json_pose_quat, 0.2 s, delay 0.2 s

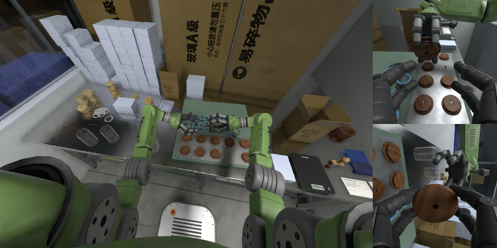R 547 -69 969, 1 96 -29, 0 29 96, 43, tips 19 -30 145, 18 29 146, -18 31 146, -18 -29 146. L 529 11 968, -1 -96 -29, -100 1 0, 59, tips 19 37 147, 18 -38 147, -18 -37 147, -18 37 146. Base. Camera 108 9 1524, 61 8 -79, 13 -99 0
{"right": {"position": [0.547, -0.069, 0.969], "rotation": [0.003, 0.001, 0.803, 0.597], "gripper": 0.043, "thumb": [0.019, -0.030, 0.145], "index": [0.018, 0.029, 0.146], "middle": [-0.018, 0.031, 0.146], "ring": [-0.018, -0.029, 0.146]}, "left": {"position": [0.529, 0.011, 0.968], "rotation": [0.421, 0.567, -0.571, 0.419], "gripper": 0.059, "thumb": [0.019, 0.037, 0.147], "index": [0.018, -0.038, 0.147], "middle": [-0.018, -0.037, 0.147], "ring": [-0.018, 0.037, 0.146]}, "base": [0.000, 0.000, 0.000]}

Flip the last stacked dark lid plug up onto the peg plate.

{"right": {"position": [0.543, -0.012, 0.999], "rotation": [0.003, 0.000, 0.706, 0.708], "gripper": 0.028, "thumb": [0.019, -0.026, 0.145], "index": [0.018, 0.023, 0.144], "middle": [-0.018, 0.021, 0.144], "ring": [-0.018, -0.021, 0.144]}, "left": {"position": [0.544, 0.045, 0.996], "rotation": [0.502, 0.497, -0.501, 0.499], "thumb": [0.019, 0.038, 0.147]}}
